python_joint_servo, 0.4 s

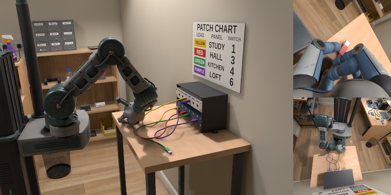R joints 79 -78 41 114 -57 32 7, 360 79 866, -27 71 -64, 93 36 0, 15, tips 0 -17 157, -15 0 129, 0 17 158, 23 0 97. Torso joints 564. Base. Camera 233 -1149 1372, 18 94 -30, 98 -20 -4
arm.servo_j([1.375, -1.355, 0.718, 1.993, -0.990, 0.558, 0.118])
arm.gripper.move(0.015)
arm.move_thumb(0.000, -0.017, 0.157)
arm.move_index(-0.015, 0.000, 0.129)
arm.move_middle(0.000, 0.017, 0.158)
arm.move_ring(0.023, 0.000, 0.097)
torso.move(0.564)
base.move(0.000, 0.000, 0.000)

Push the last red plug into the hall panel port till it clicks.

arm.servo_j([1.373, -1.352, 0.723, 1.990, -0.993, 0.558, 0.116])
arm.gripper.move(0.000)
arm.move_thumb(0.000, -0.007, 0.157)
arm.move_index(-0.018, 0.000, 0.127)
arm.move_middle(0.000, 0.003, 0.156)
arm.move_ring(0.024, 0.000, 0.098)
